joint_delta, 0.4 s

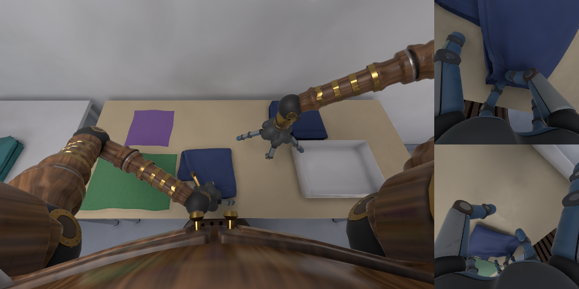R joints 50 102 -132 129 71 -50 -84, 474 -261 966, -1 0 -100, -97 25 1, 70, tips 0 -45 179, 146 0 158, 0 45 179, -146 0 157. L joints 33 57 -144 134 11 -88 -77, 283 27 836, 30 -11 -95, 89 -33 32, 0, tips 0 9 176, 116 0 177, 0 -10 176, -116 0 177. Torso joints 481. Base. Camera 100 -3 1706, 47 -1 -88, -3 -100 0

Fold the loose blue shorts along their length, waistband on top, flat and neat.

R500500500500500500500501t500500500i500500500m500500501r500500500 L500503508500527509490501t500476482i500500499m500533473r500500500 B500500500
